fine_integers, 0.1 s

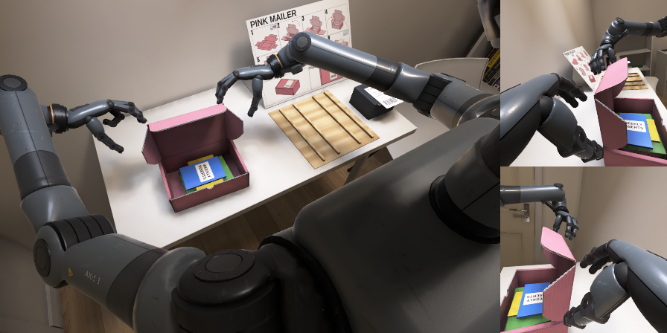R 585 -24 971, -23 58 -78, 60 71 36, 76, tips 16 1 124, 28 92 125, 6 93 125, -17 93 121. L 616 265 979, -31 -49 -82, -46 83 -32, 76, tips 17 0 124, 28 -92 125, 6 -93 124, -13 -41 66. Base. Camera 42 225 1501, 52 -28 -81, -48 -88 0
58490,-2431,97069,-7658,-25178,-7223,7581,1638,51,12375,2772,9239,12520,560,9324,12487,-1668,9259,12132,61635,26474,97859,5482,-25932,6012,7569,1661,-41,12375,2775,-9244,12458,560,-9277,12446,-1315,-4060,6617,0,0,0

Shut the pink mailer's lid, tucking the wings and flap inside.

58461,-2466,97085,-7657,-25177,-7224,7614,1644,27,12371,2771,9271,12527,560,9342,12488,-1634,9280,12131,61735,25615,97357,4959,-25498,6316,7529,1672,-50,12378,2744,-9263,12455,560,-9293,12448,-1337,-4072,6565,7,0,3
